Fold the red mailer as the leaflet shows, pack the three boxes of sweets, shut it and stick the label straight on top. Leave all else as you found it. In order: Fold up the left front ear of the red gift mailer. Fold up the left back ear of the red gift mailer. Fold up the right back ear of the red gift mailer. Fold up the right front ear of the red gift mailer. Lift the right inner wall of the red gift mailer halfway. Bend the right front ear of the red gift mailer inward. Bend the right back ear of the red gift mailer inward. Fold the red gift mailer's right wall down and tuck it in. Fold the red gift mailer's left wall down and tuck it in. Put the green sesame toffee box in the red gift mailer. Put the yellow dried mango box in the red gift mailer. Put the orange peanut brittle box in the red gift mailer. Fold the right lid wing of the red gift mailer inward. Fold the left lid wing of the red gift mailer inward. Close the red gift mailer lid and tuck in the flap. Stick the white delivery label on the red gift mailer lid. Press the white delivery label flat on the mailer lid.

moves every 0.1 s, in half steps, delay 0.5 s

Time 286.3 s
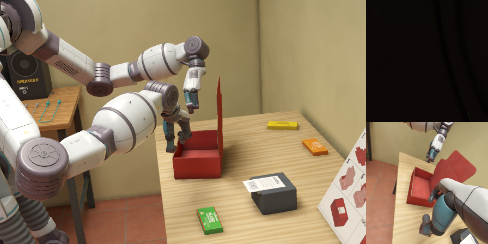C520 R482668637500600500546500589025t524526633i525590635m509554593e406625523 L497666722500600500512500599026t524474633i525410635m509445593e401640772

Rt501481518i501524519m498513538
Rt501471518i503531515m497548556
Rt498469509i505525506m498571544
Ri505512500m499561521
Rt497491499i503506499m500530504
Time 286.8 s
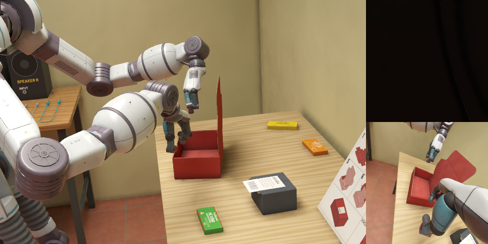C520 R482668637500600500546500589027t524526634i525591637m509554594e406625523 L497666722500600500512500599026t524474633i525410635m509445593e401640772

Rt498495499m500511500
hold
hold
hold
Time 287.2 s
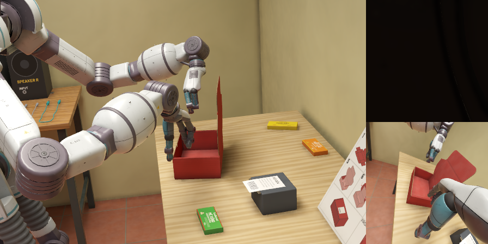C520 R482668637500600500546500589104t524494653i528626654m505610654e406625523 L497666722500600500512500599026t524474633i525410635m509445593e401640772

R511506470500516500500t500508501i500497501m500497500
R522512441500530500500t500511501i500493501m500493500
R526516429500534500500t500513501i500490501m500490500
R526516429500534500500t500511500i500490500m500489500
R527516430500536500500t500506500i500491500m500489500
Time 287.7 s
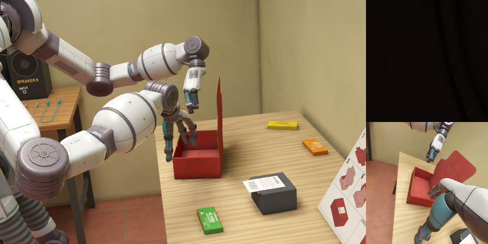C520 R482668637500600500546500589119t521486652i530630654m505630655e406625523 L497666722500600500512500599026t524474633i525410635m509445593e401640772

R527516430500536500500t500505500i500496500m500495500
R527516430500536500500t500509500i500496500
R527514430498534498500t500502500i500499500m500499500e474492478
R525516431498534498500i500497500m500496500
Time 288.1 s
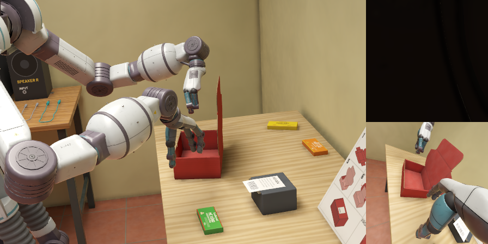C520 R487670625500600500563500578102t522499653i530620655m505621655e400624518 L497666722500600500512500599026t524474633i525410635m509445593e401640772

R527514430500536500500t500502500m500498500
R527516430500536500500t500509500i500494500m500497499
R527516432498534498500t500499500i500499500m500499500
R525516433498534500500
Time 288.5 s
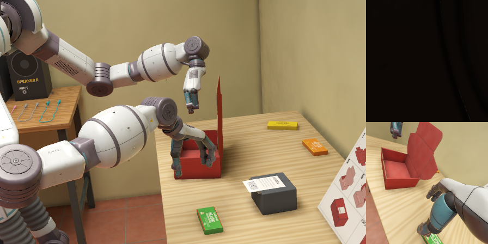C520 R492673610500600500582500558086t522508653i530613655m506614655e393623513 L497666722500600500512500599026t524474633i525410635m509445593e401640772

R523514435498534500500i500501500
R515508459498520498500
hold
hold
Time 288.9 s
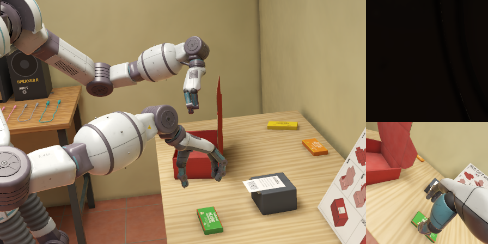C520 R498676594500600501594500534078t522512653i530609655m506611654e388623509 L497666722500600500512500599026t524474633i525410635m509445593e401640772

R498500502500500500500
hold
hold
hold
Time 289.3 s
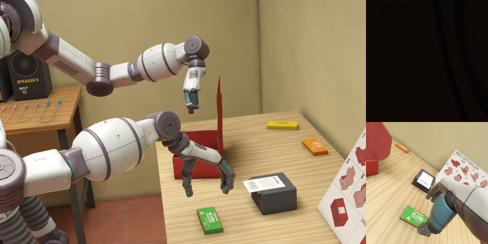C520 R502679583500600500599500516084t521506653i530610655m506611655e385624509 L497666722500600500512500599026t524474633i525410635m509445593e401640772

R502542500500502500500
R502582500t500502500i500499500m500498500
R500602502t500505500i500496500m500495500e491532520
R502590500t500505500
R500564500t500504500i500496500m500495500 L500498500
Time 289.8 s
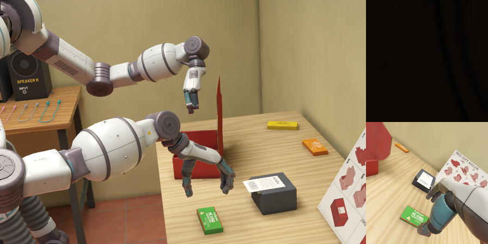C520 R502679584500600500599500516084t521506653i530610655m506611655e385624509 L497666722500600500512500599026t524474633i525410635m509445593e401640772

R496538501i500499500m500499500
R498514500t500506500i500497500m500498500
Rt500501500i500498500
Rt500503500i500497500m500498500
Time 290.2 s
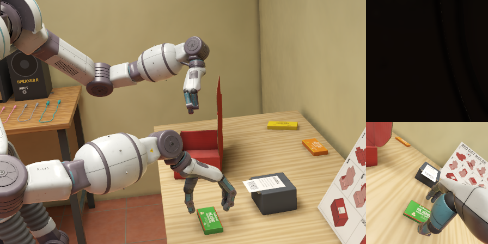C520 R502695584500600500599500515078t522509653i530608655m506608655e384629512 L497666722500600500512500599026t524474633i525410635m509445593e401640772

Rt500501500i500499500
Rt500504500i500496500m500495500
Rt500504500i500495500m500495500
Rt500504500m500495500
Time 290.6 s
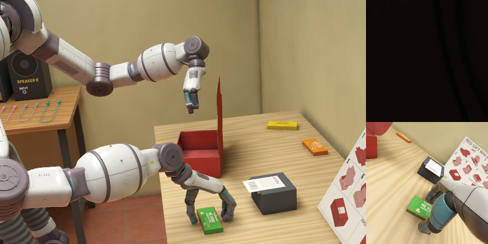C520 R502702584500600500599500515071t522514653i530605655m506605655e383632514 L497666722500600500512500599026t524474633i525410635m509445593e401640772

Rt500504500i500495500m500495500
Ri500495500m500494500
Rt500503500i500495500m500495500
Rt500504500i500494500m500499500
Rt500499500i500498500
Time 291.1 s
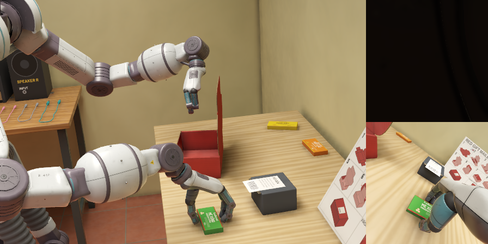C520 R502702584500600500599500515062t522517653i530599655m506599655e383632514 L497666722500600500512500599026t524474633i525410635m509445593e401640772

Rt500504499i500497499m500497499
Rt500510499i500494499m500495499
Rt501515498i500491499m500494499
Ri500492499
